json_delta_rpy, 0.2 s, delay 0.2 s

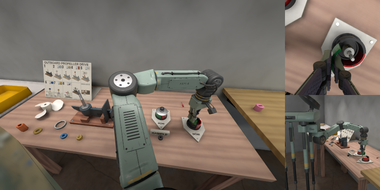R 706 -5 98, 0 0 -100, 76 -65 0, 4. Base. Camera 230 44 561, 68 40 -61, 51 -86 0

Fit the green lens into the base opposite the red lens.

{"arm": {"position": {"x": 0.9, "y": -0.5, "z": -0.3}, "rotation": {"roll": -0.3, "pitch": 0.0, "yaw": 0.2}, "grip": 0.00}}
